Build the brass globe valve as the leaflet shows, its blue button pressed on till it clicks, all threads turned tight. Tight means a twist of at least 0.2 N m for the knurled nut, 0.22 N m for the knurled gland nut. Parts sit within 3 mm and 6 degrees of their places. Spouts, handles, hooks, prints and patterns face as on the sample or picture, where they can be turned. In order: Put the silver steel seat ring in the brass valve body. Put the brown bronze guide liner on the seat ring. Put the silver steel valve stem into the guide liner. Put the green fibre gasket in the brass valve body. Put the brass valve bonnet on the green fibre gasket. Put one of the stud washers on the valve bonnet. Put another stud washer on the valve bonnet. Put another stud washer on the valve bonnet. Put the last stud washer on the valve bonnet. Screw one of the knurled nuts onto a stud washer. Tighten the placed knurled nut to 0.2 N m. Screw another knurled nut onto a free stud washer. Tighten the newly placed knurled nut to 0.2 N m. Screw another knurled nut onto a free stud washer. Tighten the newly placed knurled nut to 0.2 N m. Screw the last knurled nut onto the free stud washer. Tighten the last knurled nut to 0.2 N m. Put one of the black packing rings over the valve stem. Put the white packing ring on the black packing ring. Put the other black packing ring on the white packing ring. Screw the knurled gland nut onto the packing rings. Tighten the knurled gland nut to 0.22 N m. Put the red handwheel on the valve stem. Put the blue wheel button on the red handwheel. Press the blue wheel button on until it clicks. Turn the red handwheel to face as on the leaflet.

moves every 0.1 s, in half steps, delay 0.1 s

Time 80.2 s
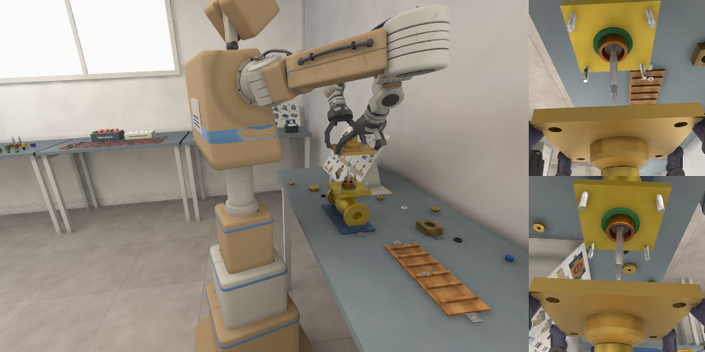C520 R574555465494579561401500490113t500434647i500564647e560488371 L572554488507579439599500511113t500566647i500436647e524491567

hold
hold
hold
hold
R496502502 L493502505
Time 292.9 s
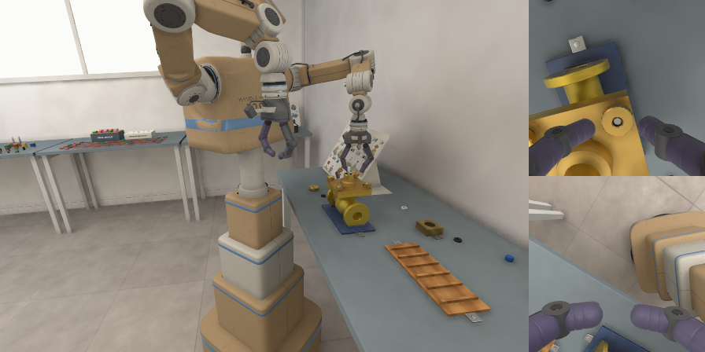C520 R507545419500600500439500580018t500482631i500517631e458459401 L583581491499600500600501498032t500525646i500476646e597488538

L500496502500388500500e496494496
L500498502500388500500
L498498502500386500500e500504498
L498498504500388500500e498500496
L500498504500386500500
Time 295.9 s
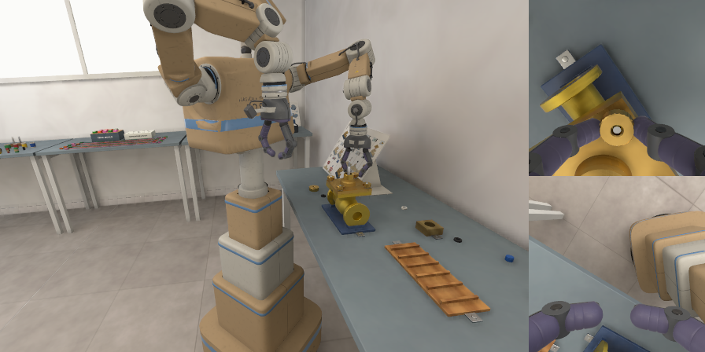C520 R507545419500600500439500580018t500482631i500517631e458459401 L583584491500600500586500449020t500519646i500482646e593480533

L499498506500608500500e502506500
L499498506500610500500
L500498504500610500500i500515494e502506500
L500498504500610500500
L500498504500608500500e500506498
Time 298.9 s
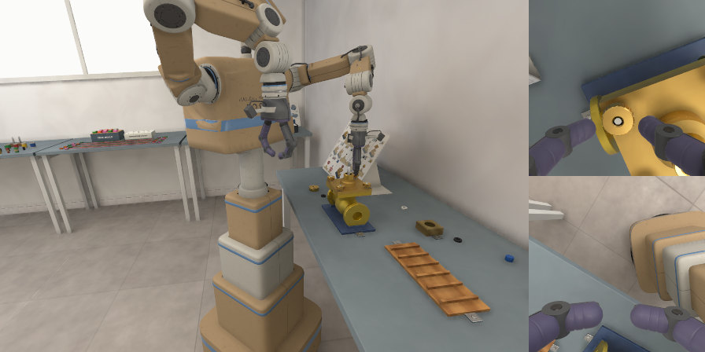C520 R507545419500600500439500580018t500482631i500517631e458459401 L583581491499600500488500401032t500525646i500476646e596485537

L500498504500386500500e504516502
L498498502500384500500
L498498502500386500500e497502494
L498498502500386500500
L498496502500386500500e496494496
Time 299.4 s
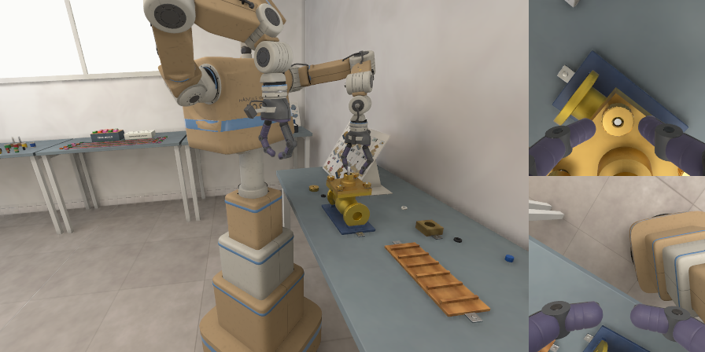C520 R507545419500600500439500580018t500482631i500517631e458459401 L583581491500600500580500440032t500525646i500476646e597488538

L500498504502386500500
L500498502500386500500e498500498
L498498502500388500500e498494498
L498498504500384500500
L498496504500384500500e500504498
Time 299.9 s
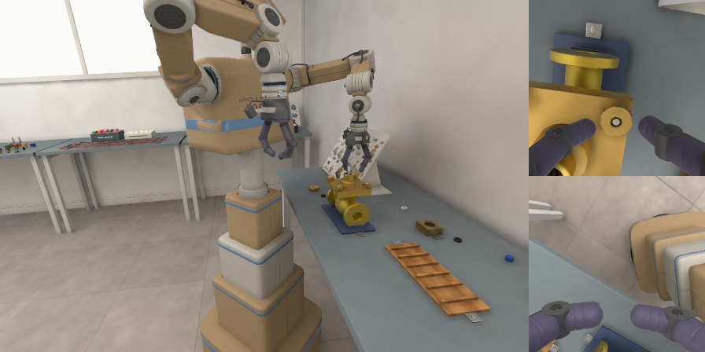C520 R507545419500600500439500580018t500482631i500517631e458460401 L583581491500600500592500539032t500525646i500476646e597488538

L500498502500386500500e498502496
L500498502500388500500e498498498
L498498504500388500500e498498498
L498496502500386500500
L498496502500384500500e502510500
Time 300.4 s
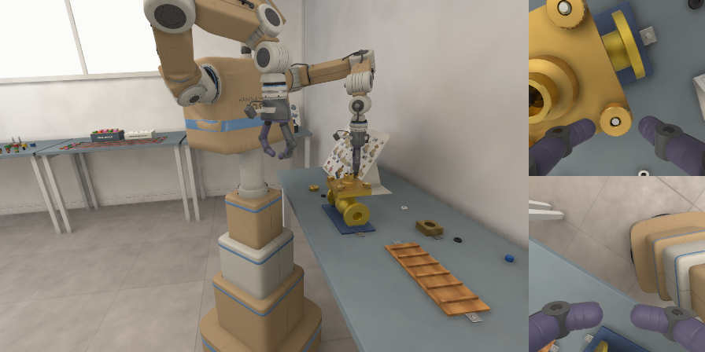C520 R507545419500600500439500579018t500482631i500517631e458459401 L583581491500600500513500599032t500525646i500476646e597488538

L500502504500390500500e500510498
L500510502500416500500e498502496
L498520502500446500500t500496500i500505500
L498516502500474500500
L498506502500494500500t500496500
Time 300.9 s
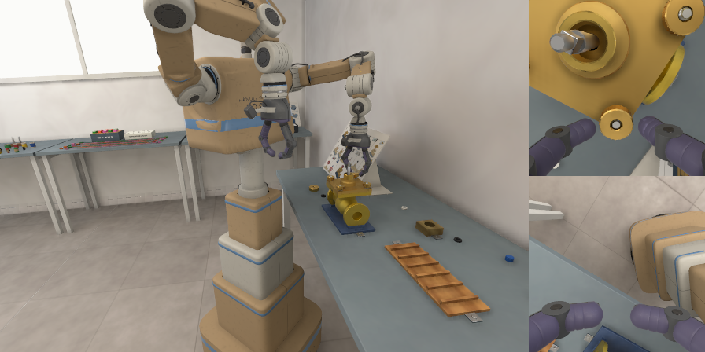C520 R507545419500600500439500580018t500482631i500517631e458459401 L583583491500600500435500576031t500524646i500477646e597490537

L498500504500516500500i500503499
L498500504500536500500t500492497i500514495
L500498504498566500500t500485494i500524490
L498498502498594500500t500483493i500527488e495486493
L498498504500606500500t500483493i500527488
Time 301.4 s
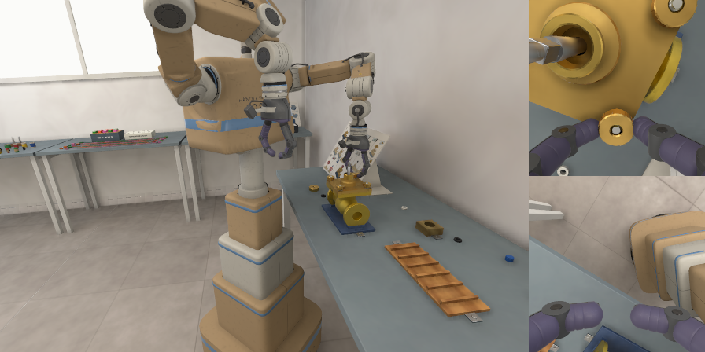C520 R507545419500600500439500580018t500482631i500517631e458459401 L583585491500600500447500585022t500519645i500481646e597490537

L498496504500608500500t500484494i500526489
L498496504500610500500i500525489e491480491
L498498504500608500500t500485494i500524490
L498498504500608500500t500486495i500523491
L498496504500608500500i500522491e491484491
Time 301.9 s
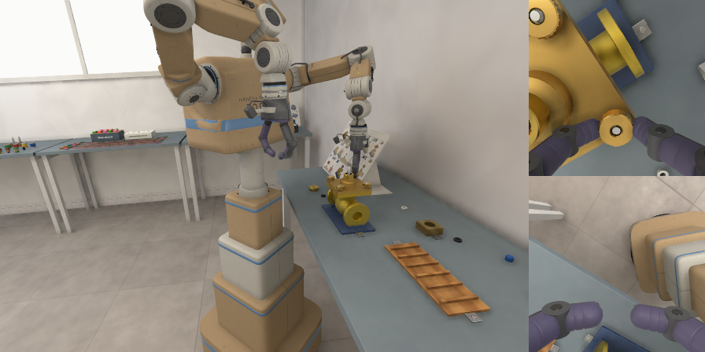C520 R507545419500600500439500580018t500482631i500517631e458459401 L583585491500600500549500587020t500519645i500481646e595485535

L498498504500610500500t500487495
L498498504500610500500i500521492
L500498504500610500500t500487495i500520492
L500498504500608500500
L500498504500610500500t500488495i500519492e502504500
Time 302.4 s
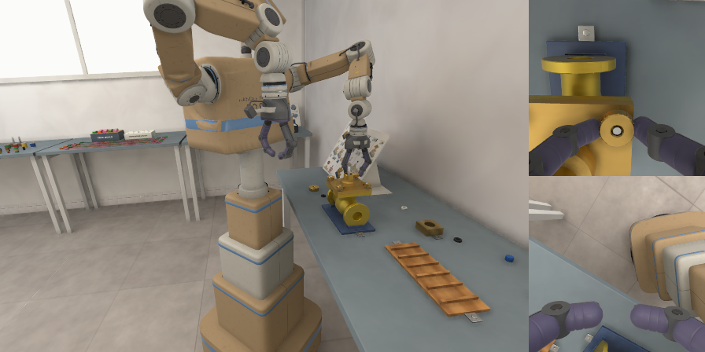C520 R507545419500600500439500580018t500482631i500517631e458459401 L583585491500600500600500507021t500519645i500482646e593481534

L500498504500610500500i500519493
L500498504500610500500e502506500
L500496504500608500500
L500498504500606500500e502502502
L500498504498610500500
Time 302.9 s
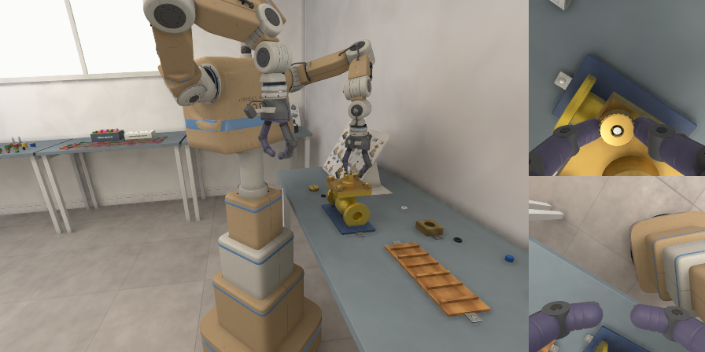C520 R507545419500600500439500580018t500482631i500517631e458459401 L583585491500600500560500420021t500519645i500482646e593481533

L500498504500610500500e500500500
L500498504500608500500e502504500
L500498504500610500500
L500498504500610500500e502504500
L500498504500610500500
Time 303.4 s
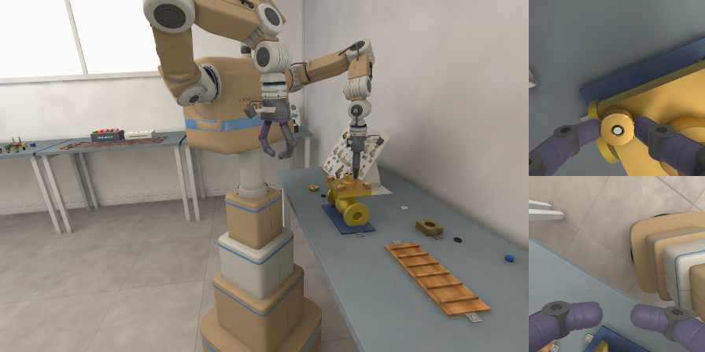C520 R507545419500600500439500580018t500482631i500517631e458459401 L583585491500600500475500403021t500520645i500482646e593480533

L500498502500608502500e502506500
L500498502498610500500
L498498502498610500500e500502500
L498498502500610500500
L498498502500600500500
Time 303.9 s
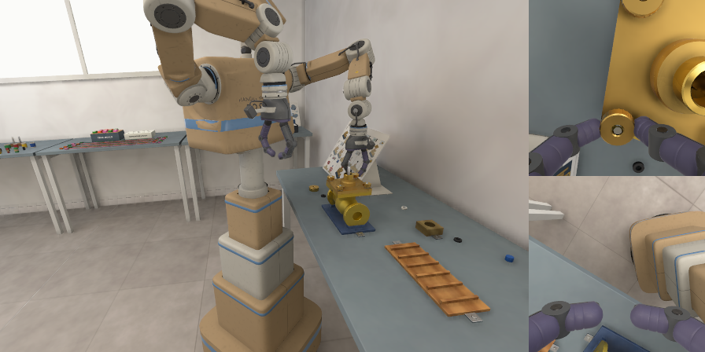C520 R507545419500600500439500580018t500482631i500517631e458459401 L583585491500600500402500479021t500520645i500482646e593480533

L498496502500564500500
L498496504500526502500
hold
hold
L498494502t500491497i500514495
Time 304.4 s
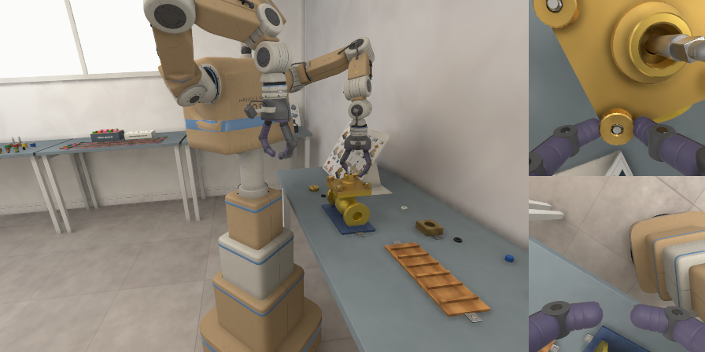C520 R507545419500600500439500580018t500482631i500517631e458459401 L583585491500600500404499527021t500519645i500482646e592479533

L498488502500498500500t500497499i500505498
L498480502500484500500t500501500i500499500
L498474504500464500500t500503500i500497500
L500480504500430498500t500504500i500497500
L500492502500402498500t500503500i500496500
